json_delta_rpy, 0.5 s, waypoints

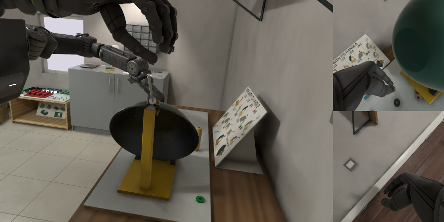R 603 -279 509, 63 0 -78, 78 0 63, 10, tips 13 28 104, 17 51 106, 3 51 105, -10 51 102, -23 53 92. L 490 378 186, -4 -10 -99, -99 13 2, 0, tips 13 -32 105, 14 -44 106, 5 -37 63, -8 -34 55, -18 -33 50. Base. Camera 654 -575 538, -11 94 -33, 99 15 8

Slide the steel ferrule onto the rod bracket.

{"right": {"position": {"x": -0.2, "y": 0.2, "z": 0.2}, "thumb": {"thumb_x": -0.1, "thumb_y": -0.2, "thumb_z": 0.0}, "index": {"index_x": 0.0, "index_y": 0.3, "index_z": 0.0}, "middle": {"middle_x": 0.0, "middle_y": 0.1, "middle_z": 0.0}, "ring": {"ring_x": 0.0, "ring_y": -0.5, "ring_z": 0.0}, "little": {"little_x": 0.1, "little_y": 0.4, "little_z": 0.0}}, "left": {"position": {"x": -15.9, "y": -25.6, "z": -131.4}, "rotation": {"roll": -15.8, "pitch": 0.6, "yaw": 7.5}, "grip": 0.26, "thumb": {"thumb_x": -0.1, "thumb_y": 16.6, "thumb_z": -0.9}, "index": {"index_x": -1.5, "index_y": -18.6, "index_z": -0.4}, "middle": {"middle_x": 0.0, "middle_y": -0.1, "middle_z": 0.2}, "ring": {"ring_x": -0.1, "ring_y": 0.0, "ring_z": 0.2}, "little": {"little_x": 0.3, "little_y": -0.1, "little_z": 0.1}}, "base": {"forward": -0.1, "left": -0.1, "turn_left": 0.0}}
